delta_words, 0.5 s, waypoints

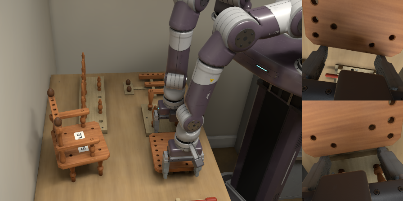R 118 870 963, 1 100 3, -99 1 -14, 90. L 144 869 767, 0 100 -1, 99 0 14, 90. Base. Camera 925, 4 61 79, 100 -6 0

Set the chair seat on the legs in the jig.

R left 1 up 92 away 3 tipnear 1 open 1 L left 1 up 91 away 15 tipaway 1 close 1 B500500500
